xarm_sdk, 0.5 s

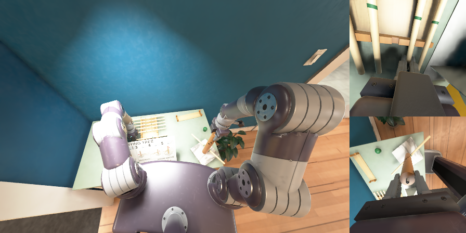R 323 -200 325, 1 -1 -100, -97 -22 -1, 37. L 377 363 23, -23 -6 -97, -94 -25 23, 11. Base. Camera 14 7 933, 57 4 -82, 8 -100 0
right.set_servo_cartesian([322.6, -199.9, 325.3, -179.6, -0.6, -77.1])
right.set_gripper_position(337)
left.set_servo_cartesian([377.1, 362.7, 23.3, 166.5, 0.0, -75.1])
left.set_gripper_position(98)
base.move(0.0, 0.0, 0.0)

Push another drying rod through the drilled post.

right.set_servo_cartesian([322.5, -199.9, 323.6, -179.6, -0.4, -77.2])
right.set_gripper_position(0)
left.set_servo_cartesian([378.6, 359.9, 45.8, 166.6, 0.0, -75.1])
left.set_gripper_position(0)
